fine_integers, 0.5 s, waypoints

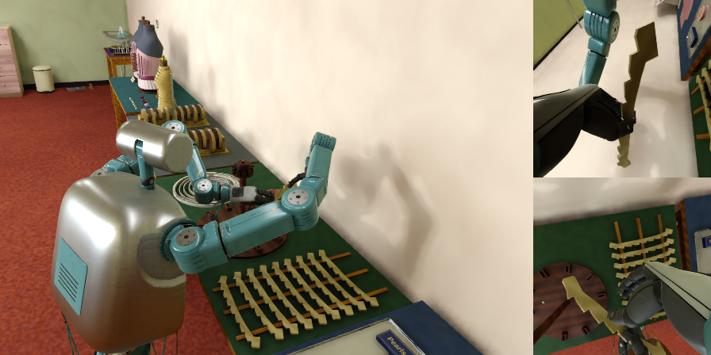R 605 -168 294, -21 77 -61, 14 -59 -79, 33, tips 15 23 124, 21 71 125, 5 70 126. L 513 -134 270, 83 -29 -47, -7 79 -60, 3, tips 15 -38 124, 21 -56 125, 4 -56 125. Base. Camera -361 -962 950, 65 62 -44, 71 -71 4
60494,-16796,29422,-22118,-2788,1567,3289,1500,2255,12430,2080,7055,12509,463,7034,12560,51291,-13406,26974,-4483,20866,-6591,308,1527,-3782,12442,2123,-5606,12534,398,-5574,12518,0,0,0

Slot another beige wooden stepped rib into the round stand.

63244,-21627,22709,-24152,-7604,1185,3211,1487,2318,12429,2085,6995,12511,463,6956,12561,64041,-2044,30714,-10698,23371,-6323,0,1528,-4124,12341,2108,-5429,12477,412,-5501,12501,-15,31,-1
